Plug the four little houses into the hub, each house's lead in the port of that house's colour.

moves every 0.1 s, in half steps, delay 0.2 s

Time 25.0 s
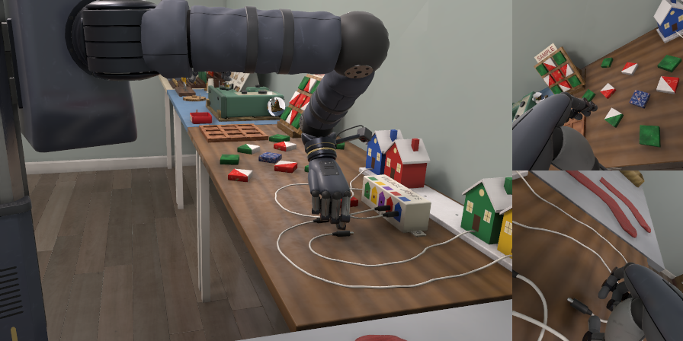C518 R540596466502600498515497401015t518526607i517568608m506543574r490540566l479539560e536505427 L467537598500600500416500445096t515512623i521394624m504394625r487393622l472396602e381535589

R500500500
R500502500t500504500i500496500
R500512500t500505500i501495500
R500520498i501495500
R500524498i501495500
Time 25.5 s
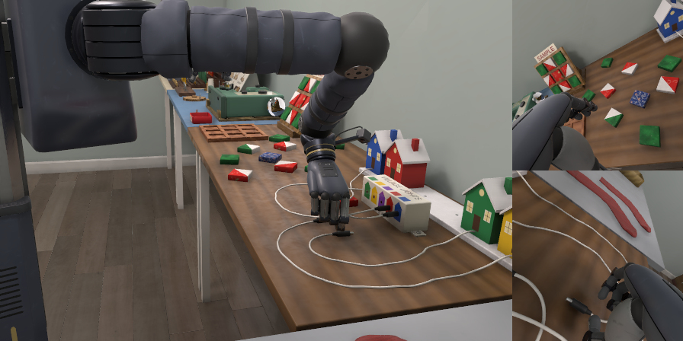C518 R540597465502600497515497401010t518529607i518565608m506543574r490540566l479539560e536506427 L467537598500600500416500445096t515512623i521394624m504394625r487393622l472396602e381535589

R500522498t500502500i500495500
R500518500t500502500i500495500
R500512500t500503500i500495500
R500506500t500503500i501495500
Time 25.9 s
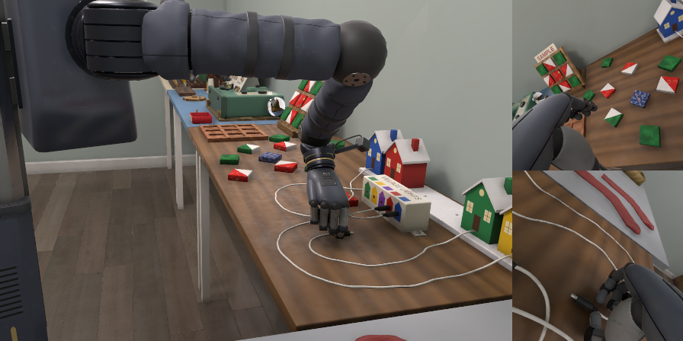C518 R540601465502600497515497401004t518532607i518559608m506543574r490540566l479539560e536508428 L467537598500600500416500445096t515512623i521394624m504394625r487393622l472396602e381535589

Rt500503500i501495500
Rt500503500i501495500
Rt500499499i500499499
R500502500t501507496i501493495m500500499r500500498l500500498
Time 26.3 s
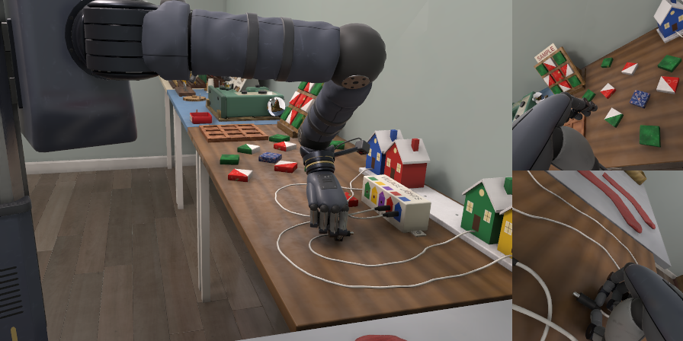C518 R540602465502600497515497401000t518535607i519554609m506543574r490540566l479539560e536509429 L467537598500600500416500445096t515512623i521394624m504394625r487393622l472396602e381535589

Rt502515490i503486489m500500497r500500497
Rt503520487i504483487r500500497l501500497
Rt503519488i504482487m500500497r500500497
R500492502m500500497r500500497l501501497
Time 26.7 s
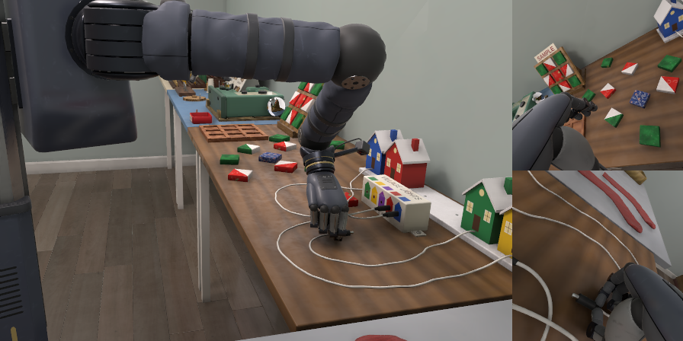C518 R540602465502600497515497401000t518537605i519552606m506543571r490540563l479539558e536509429 L467537598500600500416500445096t515512623i521394624m504394625r487393622l472396602e381535589

R502480506m500500497r500500497
R505464512t503520488i504482487m500500497r500500497l500500498
R505448518m500500497r500501497l500500498
R506446528502498500500
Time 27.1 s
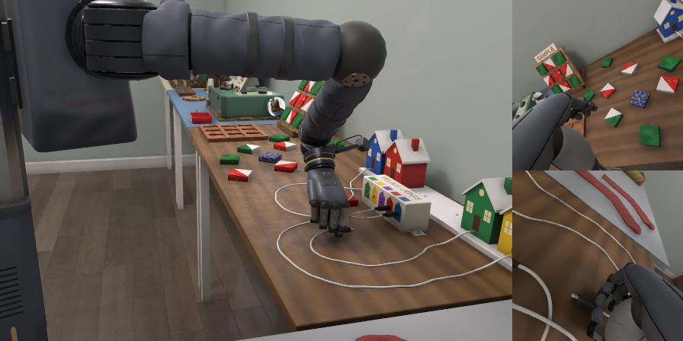C518 R541598467502600497515497401000t518537605i519552607m506544568r490540560l479540555e536507429 L467537598500600500416500445096t515512623i521394624m504394625r487393622l472396602e381535589

R509458541504496500500i504481486m500500497r500501498l500501498
R513474557504496502500
R516488575506494501500
R519498589506492501500t503521486m500501499r500501499l500501499
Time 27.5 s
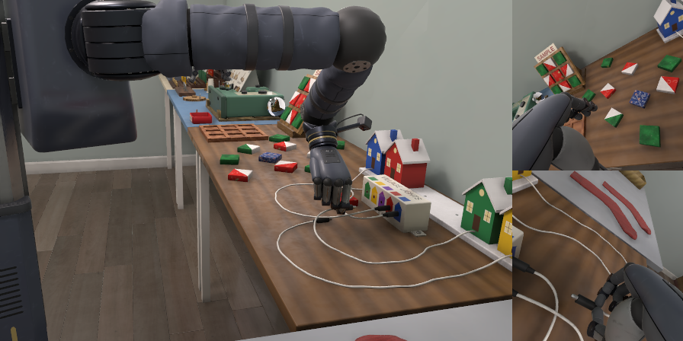C518 R543589475502600500517499401000t517537606i519552607m506544564r490541557l478540552e535503433 L467537598500600500416500445096t515512623i521394624m504394625r487393622l472396602e381535589

R520502597508492501500
R520502593508492501500
R519504583508494501500r499502499
R522510566506496500500
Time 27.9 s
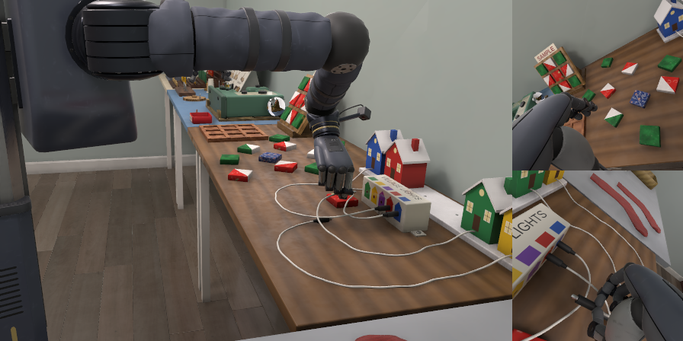C518 R547589495500600505522504403000t517537606i519552608m506545563r490542556l478541551e531506447 L467537598500600500416500445096t515512623i521394624m504394625r487393622l472396602e381535589

R522522546
R520526528
R515524515500498500500
R510514505
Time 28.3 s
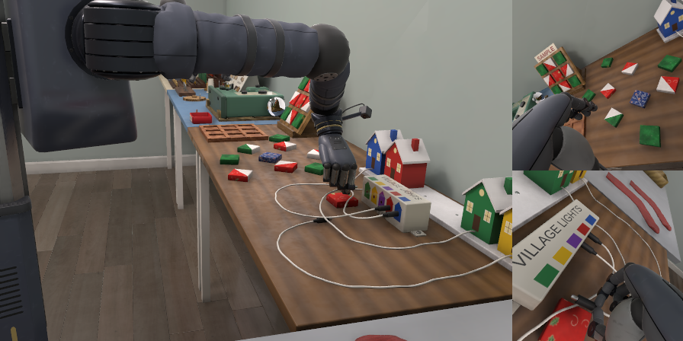C518 R551593506500600507524507403000t517537606i519552608m506545563r490543556l478541551e527511457 L467537598500600500416500445096t515512623i521394624m504394625r487393622l472396602e381535589

R504506502
R502500500502500498500
R500500500
hold
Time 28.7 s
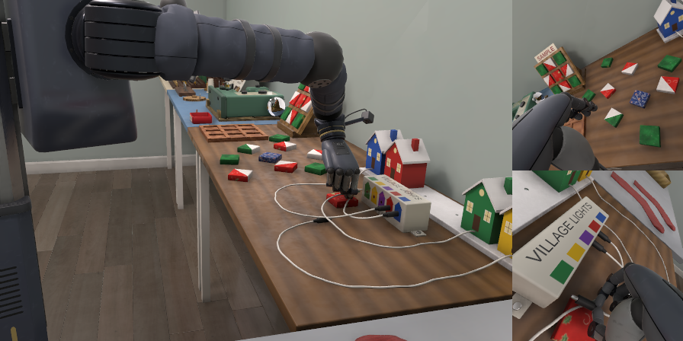C518 R553595507500600507525507403000t517537606i519552608m506545563r490543556l478541551e526513459 L467537598500600500416500445096t515512623i521394624m504394625r487393622l472396602e381535589

R504500498
R508500495
R512500495
R514500497
R514500499
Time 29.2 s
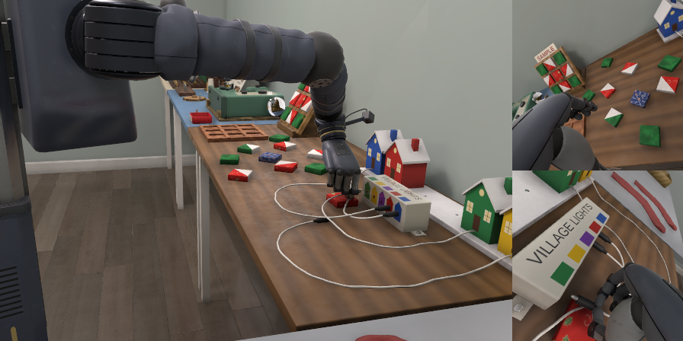C518 R554595506500600507525507403000t517537606i519552608m506545563r490543556l478541551e526513458 L467537598500600500416500445096t515512623i521394624m504394625r487393622l472396602e381535589

R512500501
R510500503
R508500503
R506500503
